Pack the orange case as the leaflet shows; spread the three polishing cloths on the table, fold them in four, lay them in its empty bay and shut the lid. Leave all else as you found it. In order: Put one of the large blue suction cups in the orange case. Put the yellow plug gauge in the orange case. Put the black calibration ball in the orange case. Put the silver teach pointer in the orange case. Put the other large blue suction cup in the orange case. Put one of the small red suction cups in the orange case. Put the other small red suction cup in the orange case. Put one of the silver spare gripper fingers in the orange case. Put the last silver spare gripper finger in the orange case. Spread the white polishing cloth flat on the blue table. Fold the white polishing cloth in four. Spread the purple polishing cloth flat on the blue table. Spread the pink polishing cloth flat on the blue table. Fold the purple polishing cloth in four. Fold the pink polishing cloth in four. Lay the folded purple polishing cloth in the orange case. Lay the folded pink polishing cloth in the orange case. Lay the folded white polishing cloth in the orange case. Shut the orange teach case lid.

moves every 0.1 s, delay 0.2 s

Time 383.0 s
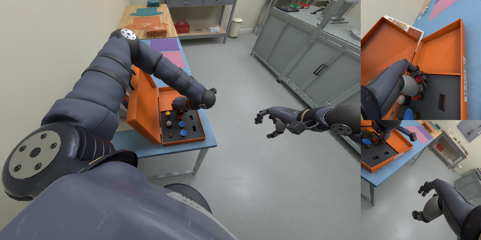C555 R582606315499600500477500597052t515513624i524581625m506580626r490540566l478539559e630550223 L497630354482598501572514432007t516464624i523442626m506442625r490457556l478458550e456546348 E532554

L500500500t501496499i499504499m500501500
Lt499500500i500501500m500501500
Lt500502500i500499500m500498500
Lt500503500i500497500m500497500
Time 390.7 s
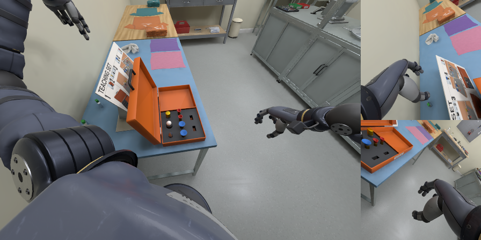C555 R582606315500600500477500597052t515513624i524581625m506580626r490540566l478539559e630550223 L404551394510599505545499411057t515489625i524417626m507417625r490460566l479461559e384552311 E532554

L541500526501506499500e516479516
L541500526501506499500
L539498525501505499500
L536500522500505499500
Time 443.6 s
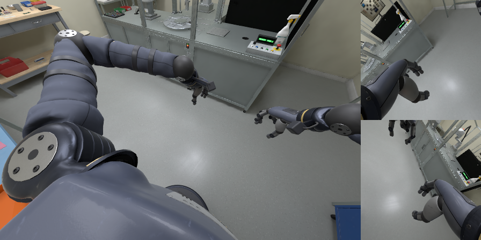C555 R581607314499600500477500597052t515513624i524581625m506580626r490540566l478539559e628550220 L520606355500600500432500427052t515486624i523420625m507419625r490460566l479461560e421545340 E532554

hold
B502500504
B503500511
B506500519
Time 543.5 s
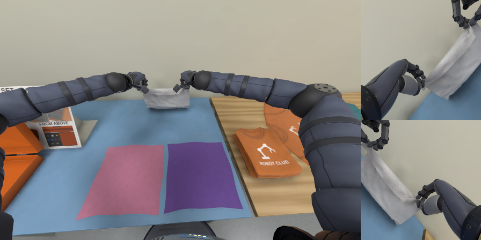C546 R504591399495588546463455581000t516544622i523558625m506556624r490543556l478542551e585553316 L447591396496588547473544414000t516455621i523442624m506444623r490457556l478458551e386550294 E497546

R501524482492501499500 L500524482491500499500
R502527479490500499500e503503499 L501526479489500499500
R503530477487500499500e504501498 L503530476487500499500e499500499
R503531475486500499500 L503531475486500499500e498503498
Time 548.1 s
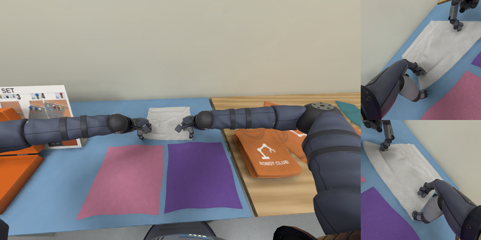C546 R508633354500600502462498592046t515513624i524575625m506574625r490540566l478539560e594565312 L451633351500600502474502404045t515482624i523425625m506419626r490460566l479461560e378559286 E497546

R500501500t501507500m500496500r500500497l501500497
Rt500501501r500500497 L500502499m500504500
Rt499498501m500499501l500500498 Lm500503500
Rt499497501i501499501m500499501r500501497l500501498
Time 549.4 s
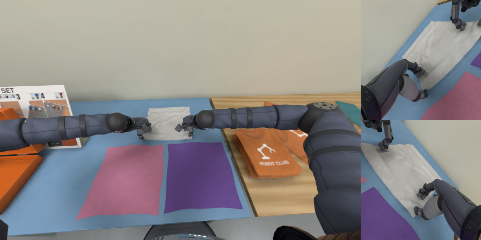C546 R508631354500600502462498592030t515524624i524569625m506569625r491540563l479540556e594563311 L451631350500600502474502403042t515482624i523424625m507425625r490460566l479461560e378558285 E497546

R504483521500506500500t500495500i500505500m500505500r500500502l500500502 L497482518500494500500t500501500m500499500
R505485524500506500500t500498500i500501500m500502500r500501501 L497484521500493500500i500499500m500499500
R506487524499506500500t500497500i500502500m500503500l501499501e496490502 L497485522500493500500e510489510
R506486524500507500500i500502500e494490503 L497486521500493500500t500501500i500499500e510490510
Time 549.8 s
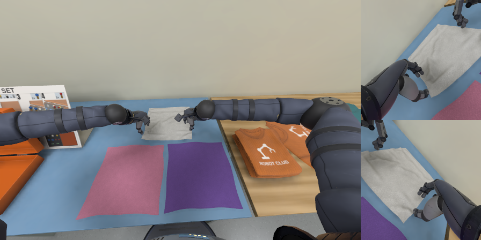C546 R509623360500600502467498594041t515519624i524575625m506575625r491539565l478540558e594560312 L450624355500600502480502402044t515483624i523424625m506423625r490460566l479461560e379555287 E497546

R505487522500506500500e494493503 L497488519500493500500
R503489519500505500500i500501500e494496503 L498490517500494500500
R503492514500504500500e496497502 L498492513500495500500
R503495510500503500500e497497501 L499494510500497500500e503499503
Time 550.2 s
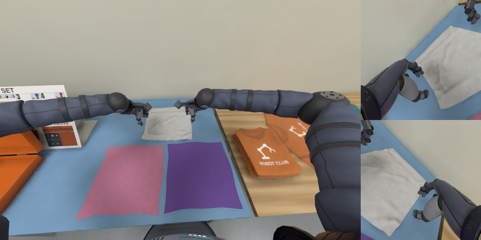C546 R511617370500600502476498597046t515517624i524577625m506577625r491540566l479539559e591556313 L448618364500600501490501401046t515484624i523423625m506423625r490460566l479461560e383552291 E497546

R502497506 L499496505
L499498502501499500500
hold
L500501499500500500500
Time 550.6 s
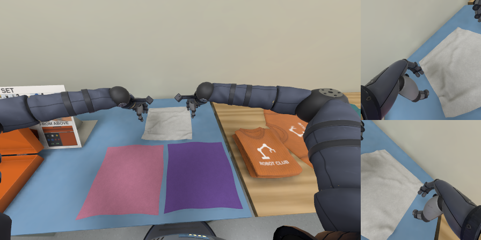C546 R513615375500600501480499598046t515516624i524578625m506577625r491540566l479539559e590555314 L448615368500600501495501400046t515484624i523423625m506423625r490460566l479461560e385551293 E497546

hold
hold
hold
hold
hold
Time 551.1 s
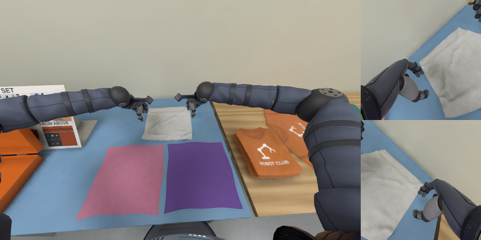C546 R512614375500600501480499598046t515516624i524578625m506577625r491540566l479539559e590555314 L448615368500600502495502400046t515484624i523423625m506423625r490460566l479461560e385551292 E497546

L503511489t500501500i500499500m500499500
L506523478t500502500i500498500m500498500
L507528473
L507527475501500500500
L505525484e500510500
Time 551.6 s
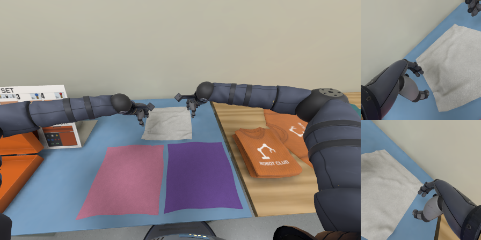C546 R512614375500600501480499598046t515516624i524578625m506577625r491540566l479539559e590555314 L449621363500600502495502400048t515485624i523421625m506422625r490460566l479461560e384553292 E497546

L502522494
R500500500 L500515500
L500509500
L500504500
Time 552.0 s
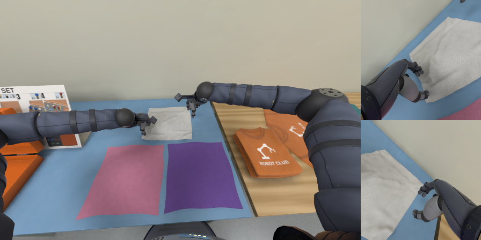C546 R512614375500600501480499598046t515516624i524578625m506577625r491540566l479539559e590555314 L451631357500600503495503400050t514485624i523421625m506421625r490460566l479461560e383558291 E497546

L500503500
hold
Lt501503500i500497500m500497500
L500502499
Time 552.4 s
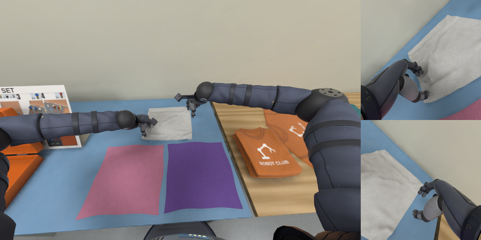C546 R512614375500600501480499598046t515516624i524578625m506577625r491540566l479539559e590555314 L451633357500600503495503400050t514486624i523421625m506421625r490460566l479461560e383559292 E497546

L499502497t501505500i500497500m500496500
L499502496t501507500i500497500m500497500
L499502496t501507500i500497500m500497500
L500502496t501509500i500496500m500496500
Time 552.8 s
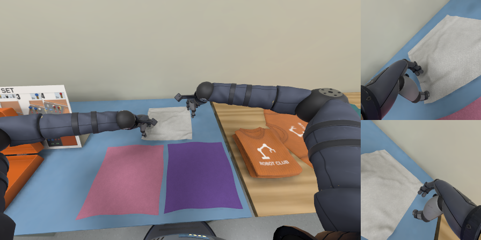C546 R512615375500600501480499598046t515516624i524578625m506577625r491540566l479539559e590555314 L451633357500600502495502400055t515488624i523418625m506417625r490460566l479461560e383559291 E497546

L500502496
L499502496t501509500i500495500m500495500
L499502496t500507499m500496500
L499502497t500508499i500495500m500495500
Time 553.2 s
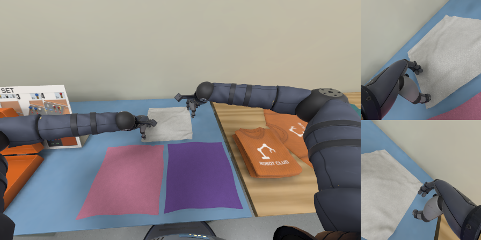C546 R512614375500600501480499598046t515516624i524578625m506577625r491540566l479539559e590555314 L451633355500600502495502400067t515496624i524414625m506413625r490460566l479461560e383560291 E497546

L499501497t500507499i500495500m500495500
L500501497
L500501497t500503500
Lt500501500
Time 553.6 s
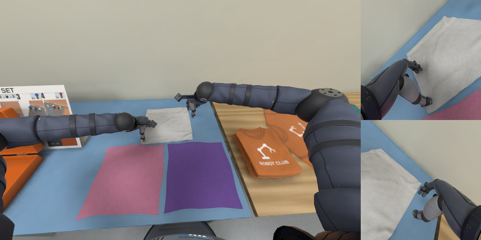C546 R512614375500600501480499598046t515516624i524578625m506577625r491540566l479539559e590555314 L451633354500600502495502400082t515504623i524407625m506407625r490460566l479461560e382560290 E497546

Lt500499501
Lt500498501
Lt500497501
Li500501500m500501500
Lt500491501i500504501m500504500r500500499l500500499
Lt500486502i500507501m500506500r500500497l501500497
Lt500483502i500508501m500507500
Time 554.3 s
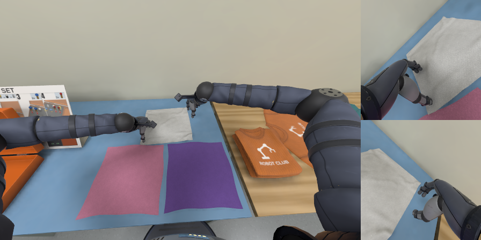C546 R512614375500600501480499598046t515516624i524578625m506577625r491540566l479539559e590555314 L451633354500600502495502400083t515504624i524406625m506406625r490460566l479461560e382560290 E497546

Lt500487501i500505500r500500497l501499497
Lt500504499i500494499m500494500r500500502l500500502
Lt501509498i500492499r500500502l500500502
Lt501510498m500494500
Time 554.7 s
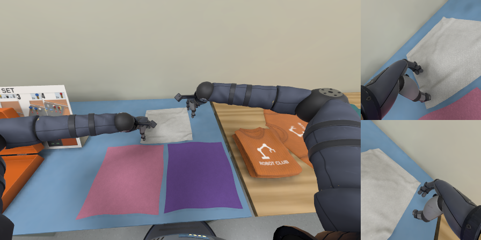C546 R512614375500600502480498598046t515516624i524578625m506577625r491540566l479539559e590555314 L451633354500600502495502400064t515493626i524414626m506413625r490460563l479461557e382560290 E497546

L500499500t501507498i500498500m500499500r500500501l500500501
L500495500t500501499i500502500m500502500
L500489501t500493501i500503500
L499484503t500486502i500506501m500505500r500500498l500500498
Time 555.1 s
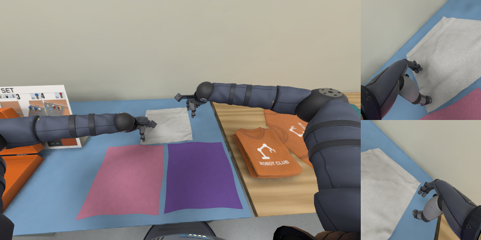C546 R512615375500600501480499598046t515516624i524578625m506577625r491540566l479539559e590555314 L451633354500600502495502400080t515502624i524407625m506407625r490460565l479461559e382560290 E497546

L498481510t500497501i500502500m500502500r500500501l500500501
L496482516t500499500r500500501l500500501
L496485518t500497500i500502500m500502500r499500500l500499500e503489503
L496489517t500498500i500504500m500505500r499500500l501500500
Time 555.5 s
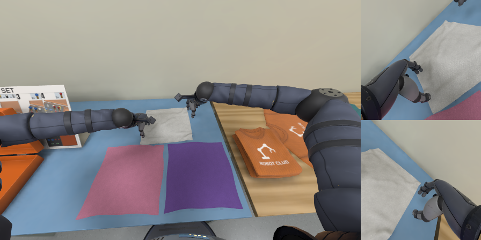C546 R512614375500600501480499598046t515516624i524578625m506577625r491540566l479539559e590555314 L450627356500600503495503400067t515493625i524412626m506411625r490460565l479461559e381557290 E497546

L497492514t500497500
L498494510t500498500i500503500m500505500r500500501
L498496506i500503500
Lt500499500i500501500m500501500
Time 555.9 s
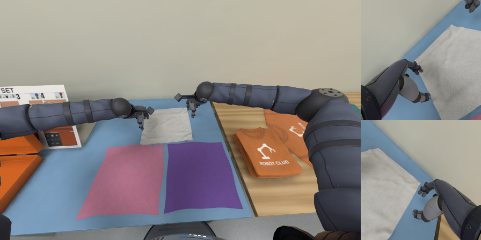C546 R512614375500600501480499598046t515516624i524578625m506577625r491540566l479539559e590555314 L448622362500600502495502400063t515492625i524415626m506414625r490460566l479461560e383554291 E497546

Lt500494500i500503500m500503500r500500498l500500498
Lt500497500i500503500r501500500l499500500
Lt500497500i500505500m500505500r500500501
Lt500497500i500505500m500505500r500500501l500500501
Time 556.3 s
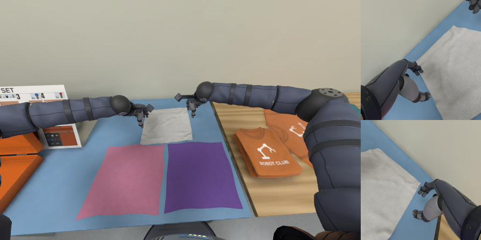C546 R512614375500600501480499598046t515516624i524578625m506577625r491540566l479539559e590555314 L448621364500600502495502400058t515490625i523417626m506417625r490460566l479461559e383554291 E497546

Li500504500
Lt500496500
Lt500497499i500503499m500502499
Lt500499500i500501500m500501500
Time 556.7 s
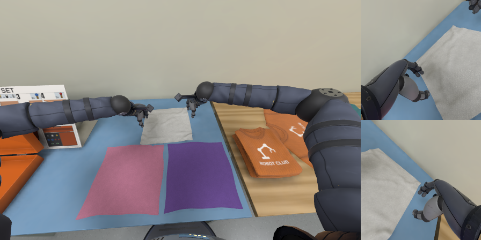C546 R512614375500600501480499598046t515516624i524578625m506577625r491540566l479539559e590555314 L448621364500600503495503400047t515485625i523423626m506423625r490460566l478461560e383554291 E497546

Lt500499500
Lm500499500
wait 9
R494513501501499500500i500499500 L501506504
R488526502501497500500t500501500m500499500 L502513508500498500500
R485532502500496500500t500506500i500498500m500497500 L502517510
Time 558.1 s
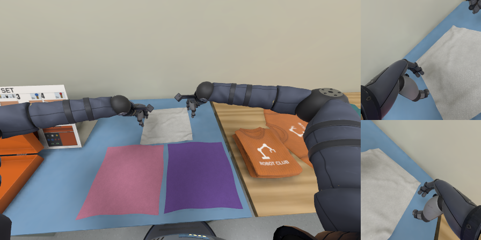C546 R512615375500600502480498598046t515516624i524578625m506577625r491540566l479539559e590555314 L448621364500600503495503400044t515482625i523424626m506424625r490460566l478461560e383554291 E497546

R487530503500496500500t500501500i500499500m500499500 L501516511500498500500
R492525501 L501516506
R497519499501499501500e496509501 L501516501
R500512499 L500512499
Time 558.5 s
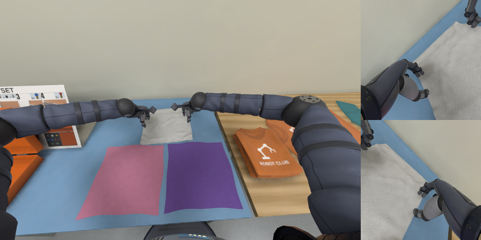C546 R507628376500600502475498597042t515519624i524576625m506576625r491540566l479539559e585562316 L449628368500600502498502400044t515482625i523424626m506424625r490460566l478461560e386557294 E497546

R501508500 L500508500
R500505500500500500500 L500505500
R500504500 L500504500
hold
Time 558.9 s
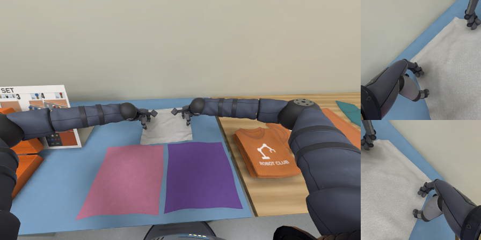C546 R506633376499600503475497597044t515518624i524576625m506576625r491540566l479539559e584565316 L449633369500600502498502400044t515482625i523424626m506424625r490460566l478461560e387560295 E497546

L500503500
hold
Rt501502500i500499500m500499500 Lt500497499i500502499m500501500
Rt501507499i500496500m500496499r499500499l500500499 Lt501491498i500505499m500503499r500500498l501500498
Rt500502500i500499500m500499500r499500500l500500501 Lt501486498i500507499m500506499r500500497
Rt501507499i500496499m500496499r500500499l500500499 Lt501486498i500506499m500506499r500500497l501500497
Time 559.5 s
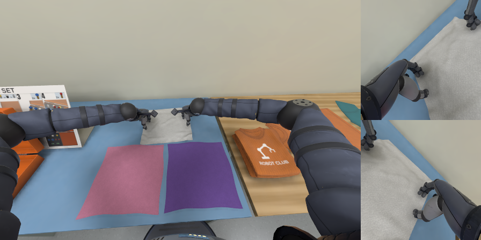C546 R506633376499600502474497597043t515518624i524576625m506576625r491540566l479539559e584565317 L449633369500600502498502400041t515481624i523425625m506424625r490460566l478461560e387560296 E497546

Rt500498500i500501500m500500501r500500501l500500501 Li500505500r500500497
Rt500500501i500499500m500499500 Lt500494499i500504500m500504500r500500497l501500497
Rt500504500i500498500m500498500r500500499l500500499 Lt500500501r500500497
Rt500500501i500499500m500499499r500501500l501500500 Lt500502501r500500497l500500498
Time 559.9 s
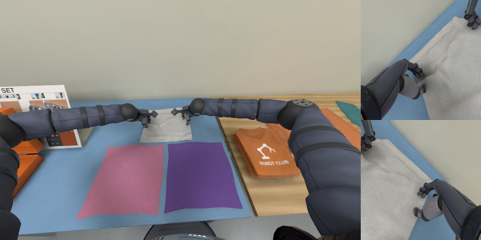C546 R506633376499600502474497597036t515522624i524573625m506573625r490540566l479539559e584565316 L449633369500600502498502400020t516467622i524432624m506430624r490460562l479461557e387560295 E497546

Rt500507499i500497500m500496499r500500499l500500499 Lt500503501l500499498
Rt500499500i500501500m500500501r500500501l500500501 Lt500503501m500500501l500499499
Rt500505499i500498500m500498500r500500499l500500499 Lt500506501i500498501m500499501r500500502l500500502
Rt500499501m500500501r500500501l500500501 Lt500508502i500497501m500498501r500500504l500499504
Rt500503500m500498500 Lt500508502i500496501l500501505
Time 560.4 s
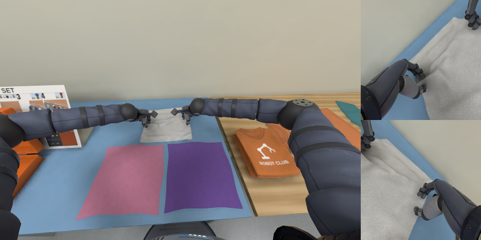C546 R506633376499600502474497597030t515525624i524571625m506570625r490540565l479539559e584565316 L449633369500600503498503400018t515467623i523435624m506433624r490460559l479460553e387560295 E497546

Rt501509499i499496500m500496499r500500498l500501498 Lt500507501
Rt501511497i499494499m500494498l501500497 Lt500507501r500500502l500501502
Rt501512497i499494499m500494498r500500497l501501497 Lt500504501i500502500m500502500r500500502l500500501
Rt499493501i501501500m500501501r500500502l500500502 Lt500501501i500502500m500501500r500499502
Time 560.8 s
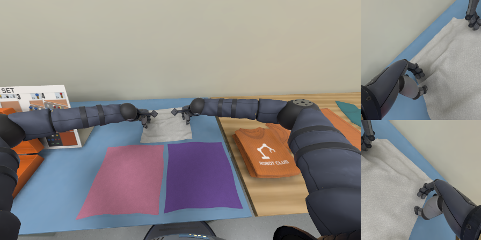C546 R506633376499600503474497597026t515528624i524569625m506569625r490540566l478539559e584565317 L449633369500600503498503400026t515472624i523431626m506431625r490460563l479461558e387560295 E497546

Rt499489503i501503501r500500502l500500502 Lt501494499i500504499m500503499r500499500
Rt499490503 Lt501488497i500506498m500505498r500500497l501500497
Rt500498501m500500501r500500501l500499501 Lt501486496i499507498m500506498r500500497
Rt501506499i500497499m500496499r500500499l500500499 Lr500500497
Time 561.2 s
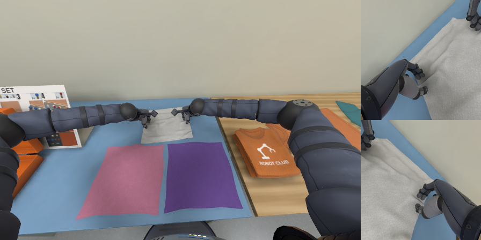C546 R506633376499600503475497597020t515531623i524566625m506566625r490540565l479540558e584565316 L449633369500600502498502400025t515473624i523433625m506432625r490460565l478461559e387560295 E497546

Rt501512497i499493499m500493498r500500497l500500497 Lt500494499m500503500r500500497l501499497
Rt501513497m500493498l501501497 Li500502500
Rt499494502i500501501m500502501r500500502l500500502 Lt500499500r500500497
Rt499489503r500500502l500500502 Lt500502501r499500497l500500498
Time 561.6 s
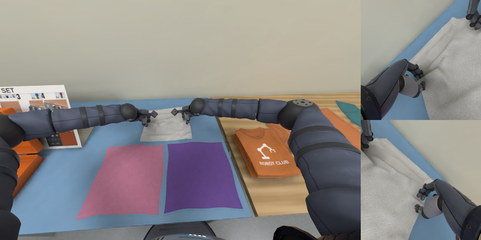C546 R506633376499600502474497597015t516534623i524564625m506563624r490540564l478539558e584565316 L449633369500600502498502400006t516460621i523439623m506438623r491460561l479461556e387561295 E497546

Ri501505501r500500502 Lt500504502i500499501m500500501r499499498l500500498
Rt500492501r500500501l500500501 Lt499505502m500499501l500499499
Rt500494501i500501500 Lt499505502r500498500l500499500
Rt500494501i500499500 Li501499501r500499502l500500502
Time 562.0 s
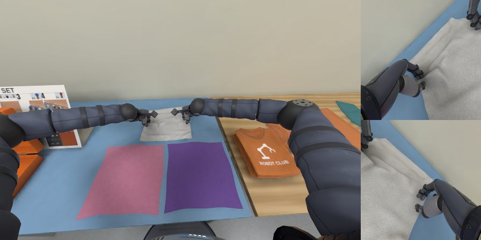C546 R506633376499600503474497597018t515532624i524565625m506565625r490540565l478539559e584565316 L449633369500600502498502400006t516460622i523440624m506439624r490460558l479460553e387561295 E497546

R500500500 L500500500m500499501r500500503
Rt500495501 Lr500500503l500501503
Rt500496501 Lr500500502
R500501500 Lm500501500r500500502
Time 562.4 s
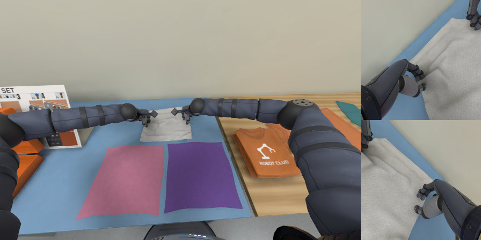C546 R506633376499600503475497597022t515528624i524566625m506565625r490540566l478539559e584565316 L449633369500600502498502400010t515464623i523439625m506438624r490459560l478460554e387560295 E497546

hold
Ri500501500m500501500
R500499500t500496500i500503500m500503500 Lt501496499i500503499m500502499
R500497500t501497500i500501500m500501500 L500502500t501491498i499505499m500504499r500500498l501500499
R500495502t501492500i500506500m500506500 Lt501489496i499506498m500505498r500500497l501499498
R499495504499499500500t500500499i500502500m500502500 L500502500t501491497m500504499
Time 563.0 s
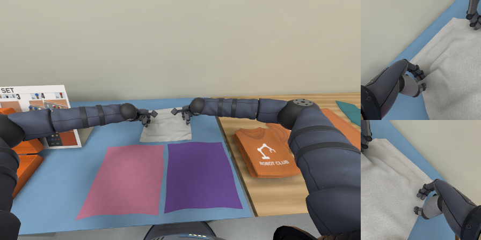C546 R506632376499600502475498597028t515524625i524567625m506567625r490540566l478539559e584565316 L449633368500600502498502400008t515463623i524441625m506440624r490459562l478460556e387560295 E497546

R499497504t500496500i500507500m500507500 Li500504499m500504499r500500497l500499498
R499499502499500500500m500505500 Ll500500498
Rt500497500 L500501500r500499497l500500498
Lt500493498i499503499l500499498
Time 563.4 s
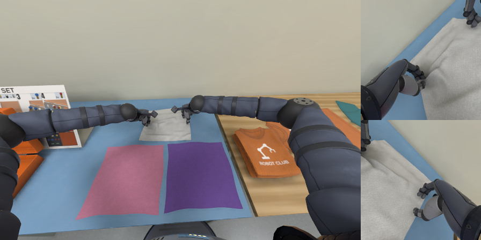C546 R506631377499600501474499596037t515521625i524572625m507572625r490540566l478539559e583564317 L449633369500600503498503400000t516458622i523444624m506443624r490459559l479459554e387561295 E497546

hold
Lr499499499
R500501501t500499500i500501500m500501500 Li499504499m499504499
R500503501 Lt500493497
R500505500i500501500
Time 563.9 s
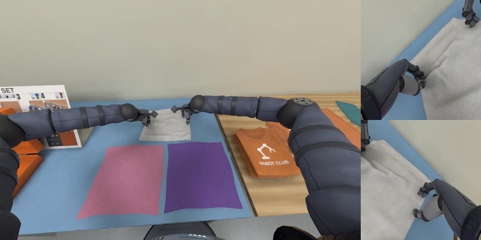C546 R506631377499600501474499597041t515518624i524575625m507575625r490540566l478539559e583564317 L449633369500600503498503400000t516458622i523444624m506443624r490458556l478458551e387561295 E497546

R500506500 Lt501492497m500504498
R500505500
R500504500
R500504500
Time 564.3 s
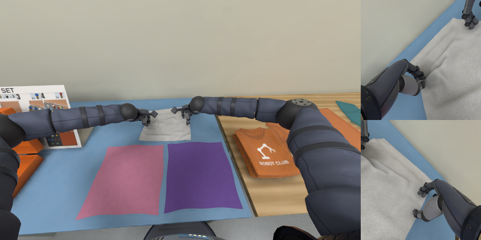C546 R506633377499600501474499597043t515518624i524576625m507576625r490540566l478539559e583565317 L449633369500600503498503400000t516458622i523445624m506444624r490458556l478458551e387561295 E497546

hold
R500504500
Rt500501500i500499500m500499500
Rt501504500i500498500m500498500
Rt501509499i499495499m500496499r500500498l501500498
Rt501515498i499493499m500494499r500500497
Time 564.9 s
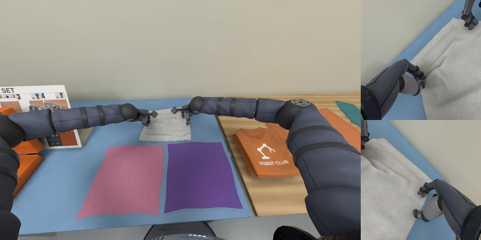C546 R506633377499600501474499597043t514518624i524575625m507575625r490540566l478539559e583565317 L449633369500600503498503400000t516458622i523444624m506444624r490458556l478458551e387561295 E497546

Rt501514498i499493499m500494499l501500497
Rt501511498i500494499m500494499r500500497
Rt501505499r500500497l501500498
Rt500500501i500498500r500500497l500500498
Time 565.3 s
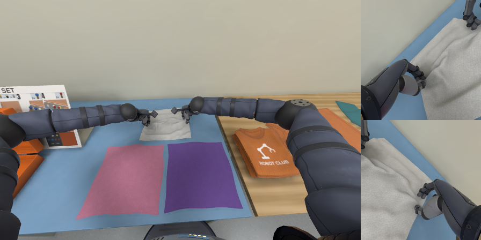C546 R506633377499600501474499597022t515531623i523568624m507569624r490540563l479539557e583565317 L449633369500600503498503400000t516458622i523444624m506444624r490458556l478458551e387561295 E497546

Rt499497501m500499501r500500497l500500498
Rt499496501i500501501m500500501
Rt499494501m500501501r500500501l500500501
Rt500493502i501503501m500503501l500500504
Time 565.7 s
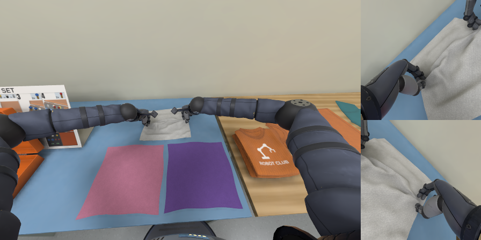C546 R506633377499600501474499597017t516534622i523565624m507566624r491540560l479539554e583565317 L449633369500600503498503400000t516458622i523444624m506444624r490458556l478458551e387561295 E497546

Rt500492502i501504501m500504501r499501505l500499503
Rt500495502i501502501m500501501l500499503
Rt500495501r500501503l500500502
Rt500499501i500497500m500497500r500500503
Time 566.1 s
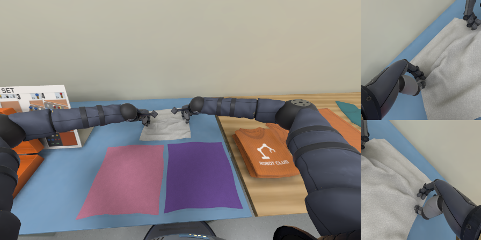C546 R506633377499600501474499597025t515529624i524568625m507569625r490540563l479539557e583565317 L449633369500600503498503400000t516458622i523444624m506444624r490458556l478458551e387561295 E497546

Rt500504499r500500501
Rt501510498i499495499m500496499r500500498l501501498
Rt501514496i499493498m499494498
Rt501510497i499495498r500500497l501501497
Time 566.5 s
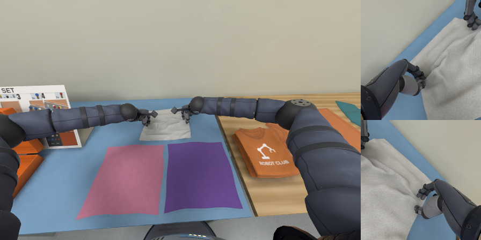C546 R506633377499600501474499597021t515530624i524566625m507566625r490540566l478539559e583565317 L449633369500600503498503400000t516458622i523444624m506444624r490458556l478458551e387561295 E497546

Rt500504499i500497499m500498499r500500497l501500498
Rt499497502i500501501m500501501l500500498
Rt499495502i500502501m500502501r500500497l500500498
Rt499495502m500502501l500500498
